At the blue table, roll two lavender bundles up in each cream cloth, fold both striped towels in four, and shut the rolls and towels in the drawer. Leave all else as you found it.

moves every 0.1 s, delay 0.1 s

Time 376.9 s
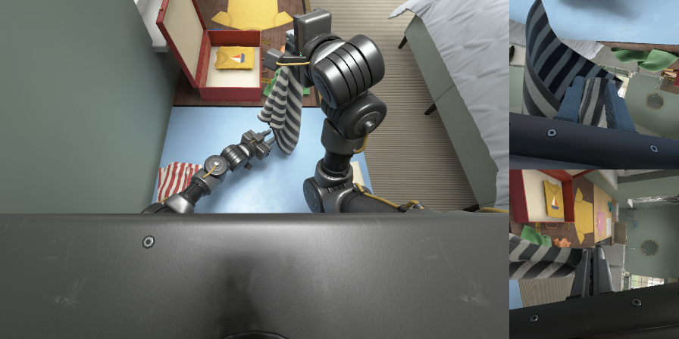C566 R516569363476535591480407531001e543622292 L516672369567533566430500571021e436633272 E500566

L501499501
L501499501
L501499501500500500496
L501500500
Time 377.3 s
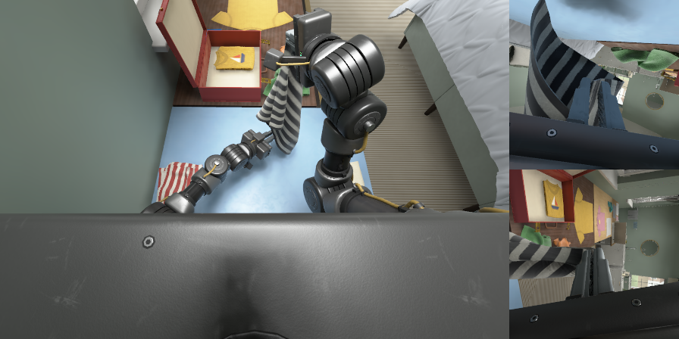C566 R516569363476535591480407531001e543622292 L517672370567533566430500571006e436633273 E500566

hold
L500500500500500500495
hold
hold
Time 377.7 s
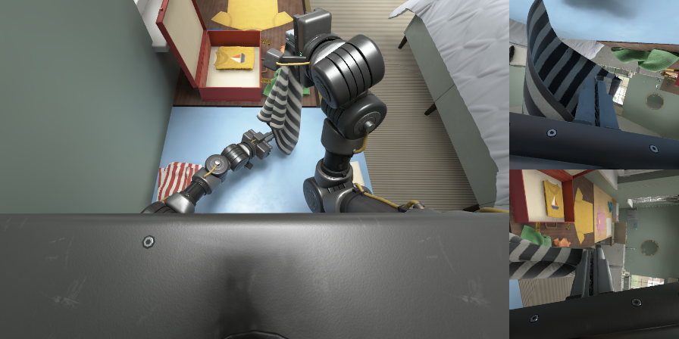C566 R516569363476535591480407531001e543622292 L517672370567533566430500571002e437633273 E500566

hold
hold
hold
hold
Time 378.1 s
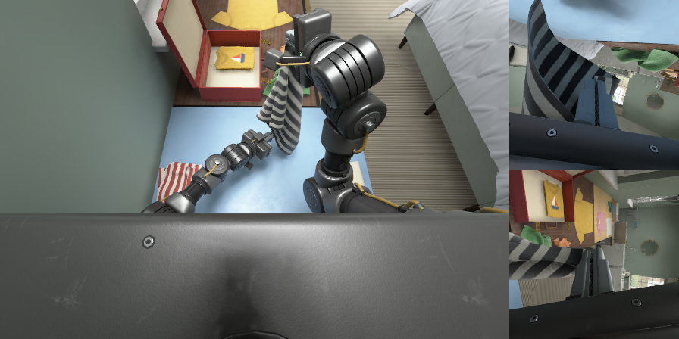C566 R516569363476535591480407531001e543622292 L517672370567533566430500571002e437633273 E500566

hold
hold
hold
hold
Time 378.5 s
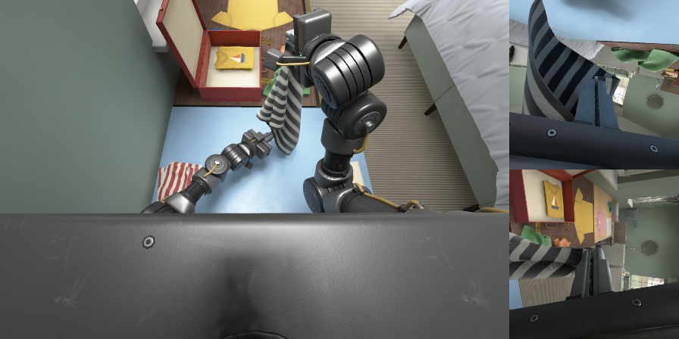C566 R516569363476535591480407531001e543622292 L517672370567533566430500571002e437633273 E500566

hold
R504503500501498493500 L495494500502498504500
R507506501502495486500 L489488500504496507500
R509508501502494482500 L486485500505495510500
R509508501502494482500 L487485500505496510500
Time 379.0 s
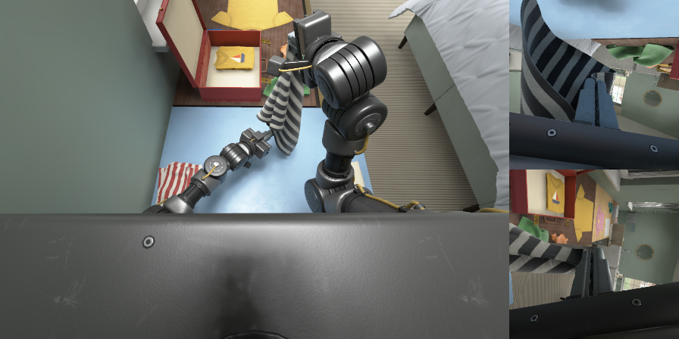C566 R518571363477537590467410528001e544622291 L514669370563535570428493569002e435633271 E500566

R510509501502494481500 L487485501505495510500
R510509502502494482500 L486485501506495510500
R509508502502494482500 L487485501506495510500
R509508501502494482500 L487485500505496510500
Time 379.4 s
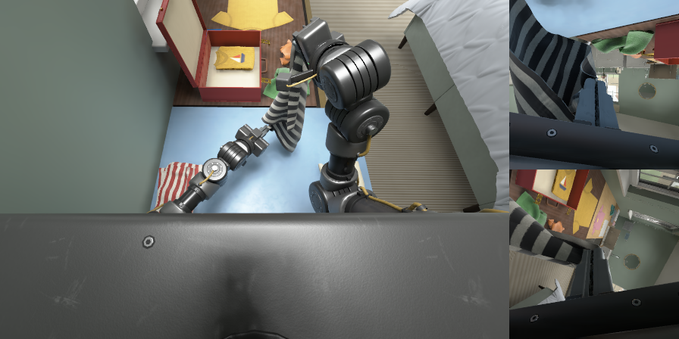C566 R522575364479540589443421522001e547624290 L509663370553537576426477563002e433635267 E500566

R509508500502493482500 L487485501505495510500
R509508500501493483500 L486485501505495510500
R509508500501493482500 L487485501506495509500
R510508501502493482500 L486485501506495509500
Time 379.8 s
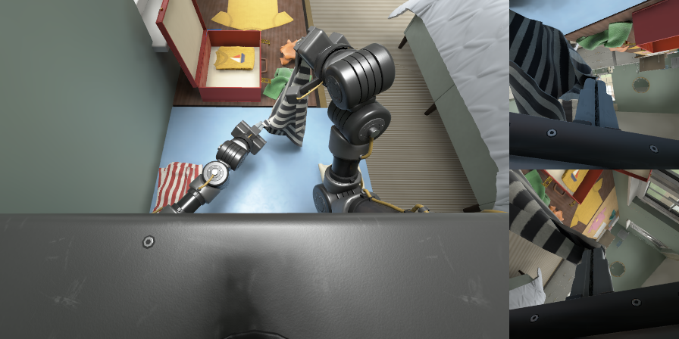C566 R525578364481543588423437514001e550625288 L503657370543539582426463556002e432635265 E500566

R510508501502493483500 L487485500505495510500
R509508500501493483500 L487484500504496510500
R509509499501493482500 L485483499503497509500
R509509500501493482500 L483482499501498507500
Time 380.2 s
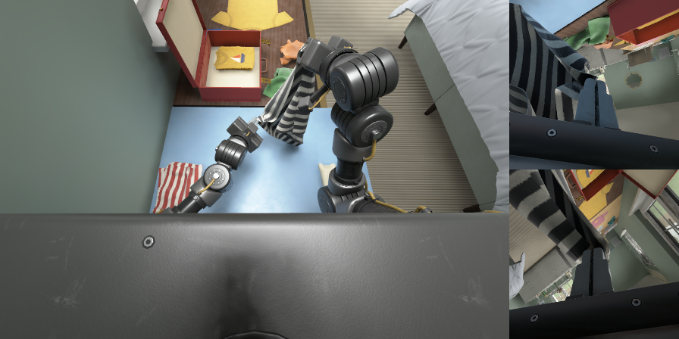C566 R530582364483546587408461503001e554626287 L497650370532538587430448549002e431636263 E500566

R509509500501492483500 L482481498499498507500
R509508500501492483500 L482480498499498507500
R510508499501492483500 L482481498499499507500
R511508499501492482500 L481481498499499507500
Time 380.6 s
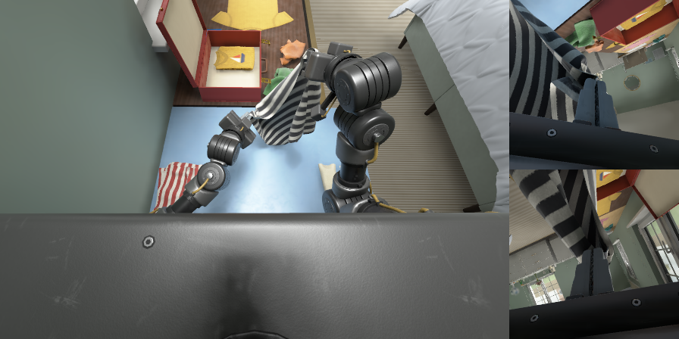C566 R534586364485549586402485492001e557628285 L490642369526542587434442548002e428635264 E500566

R510509499501492483500 L482481498499499507500
R509509499501492483500 L482481498499498507500
R509509499500491483500 L481480498499498507500
R510508499500491483500 L481480498499498507500
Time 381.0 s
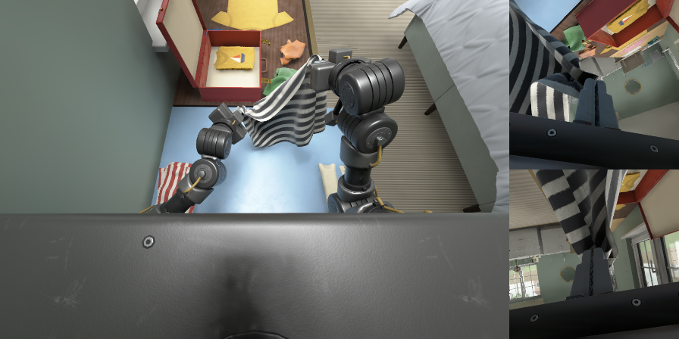C566 R537589364487551585402506481001e560629283 L483635369521546586439437548002e427635265 E500566

R509508499500491483500 L482481498499498507500
R509508498500492484500 L483483498499499506500
R506505499500495490500 L490489498500499504500
hold
